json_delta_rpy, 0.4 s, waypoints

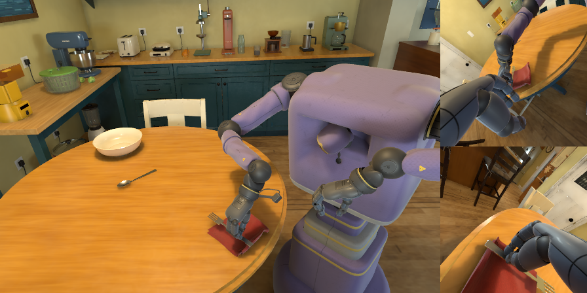R 580 -106 45, 5 -1 -100, 100 -5 5, 0, tips 16 35 105, 26 44 107, 7 45 107. L 440 100 175, 0 1 -100, -48 88 0, 28, tips 17 -18 105, 26 -62 106, 7 -62 106. Camera 1027 314 699, -59 -64 -49, -72 69 -4

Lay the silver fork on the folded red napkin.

{"right": {"position": {"x": 1.1, "y": 0.4, "z": -16.7}, "thumb": {"thumb_x": 5.0, "thumb_y": 33.0, "thumb_z": -20.0}, "index": {"index_x": 0.0, "index_y": -23.0, "index_z": -16.0}, "middle": {"middle_x": 0.0, "middle_y": -13.0, "middle_z": -7.0}}, "left": {"position": {"x": -0.2, "y": -0.1, "z": 0.1}, "rotation": {"roll": 0.0, "pitch": -0.1, "yaw": -0.5}, "thumb": {"thumb_x": 0.0, "thumb_y": 0.2, "thumb_z": 0.0}, "middle": {"middle_x": 0.0, "middle_y": -0.5, "middle_z": -0.1}}}
